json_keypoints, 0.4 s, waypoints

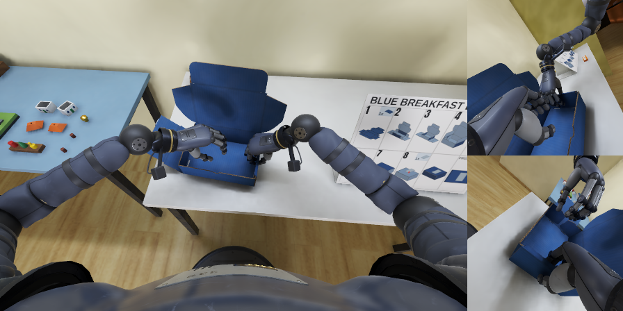R 459 -90 42, 5 -1 -100, 19 98 0, 6, tips 15 37 124, 20 57 125, 4 57 124, -13 56 123, -27 57 109. L 438 46 128, 8 -41 -91, -35 84 -42, 31, tips 15 -24 124, 21 -70 125, 4 -70 125, -13 -70 122, -28 -72 110. Base. Head -1 58. Camera 119 -1 636, 53 -1 -85, -2 -100 0
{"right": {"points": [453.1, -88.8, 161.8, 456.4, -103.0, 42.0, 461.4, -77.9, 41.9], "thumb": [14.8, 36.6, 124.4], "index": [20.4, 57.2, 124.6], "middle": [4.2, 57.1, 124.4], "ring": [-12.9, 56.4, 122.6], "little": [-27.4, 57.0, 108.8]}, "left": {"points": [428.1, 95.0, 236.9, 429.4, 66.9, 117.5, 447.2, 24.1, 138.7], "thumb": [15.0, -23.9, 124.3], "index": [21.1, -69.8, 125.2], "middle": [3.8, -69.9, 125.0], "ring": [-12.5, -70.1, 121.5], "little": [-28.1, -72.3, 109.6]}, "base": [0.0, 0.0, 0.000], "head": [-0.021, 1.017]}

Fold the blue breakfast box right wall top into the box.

{"right": {"points": [453.4, -89.1, 160.7, 457.2, -100.6, 40.8, 461.1, -81.0, 40.8], "thumb": [15.7, 43.1, 122.4], "index": [20.4, 54.9, 123.7], "middle": [4.4, 54.9, 123.3], "ring": [-12.6, 55.3, 122.5], "little": [-27.4, 56.6, 108.8]}, "left": {"points": [495.1, 166.6, 224.1, 481.1, 145.5, 101.4, 483.5, 81.0, 133.5], "thumb": [15.0, -11.8, 124.2], "index": [21.0, -81.6, 125.2], "middle": [3.8, -81.7, 125.1], "ring": [-12.5, -82.1, 121.6], "little": [-27.6, -84.7, 109.6]}}
